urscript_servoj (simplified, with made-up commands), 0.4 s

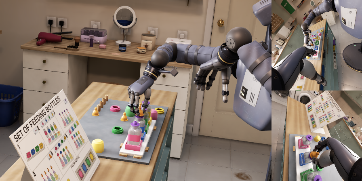R joints 79 57 -76 123 64 -69 42, 499 -162 144, 0 0 -100, 90 43 0, 17, tips 15 30 124, 24 63 126, 6 61 125, -10 43 56, -22 42 51. L joints 95 64 -55 115 127 -89 -21, 370 200 342, 0 0 -100, -9 100 0, 96, tips 15 12 123, 21 -106 124, 4 -106 125, -13 -107 122, -28 -104 102. Torso joints 662. Camera 1022 1429 784, -29 -91 -32, -96 28 7
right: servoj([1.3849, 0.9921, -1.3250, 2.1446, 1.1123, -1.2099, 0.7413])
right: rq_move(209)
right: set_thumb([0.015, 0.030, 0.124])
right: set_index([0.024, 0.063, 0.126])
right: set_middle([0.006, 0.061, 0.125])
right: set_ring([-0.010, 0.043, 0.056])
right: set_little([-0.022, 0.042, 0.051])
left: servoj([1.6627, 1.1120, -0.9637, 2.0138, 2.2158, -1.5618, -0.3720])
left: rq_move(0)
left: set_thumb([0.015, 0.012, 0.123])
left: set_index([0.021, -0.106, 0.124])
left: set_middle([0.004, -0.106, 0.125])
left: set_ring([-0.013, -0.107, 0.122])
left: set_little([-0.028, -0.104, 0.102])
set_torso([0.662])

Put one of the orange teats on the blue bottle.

right: servoj([1.3716, 0.9967, -1.3296, 2.1467, 1.0971, -1.1932, 0.7363])
right: rq_move(195)
right: set_thumb([0.015, 0.027, 0.125])
right: set_index([0.024, 0.066, 0.126])
right: set_middle([0.006, 0.065, 0.125])
right: set_ring([-0.010, 0.044, 0.056])
right: set_little([-0.021, 0.041, 0.051])
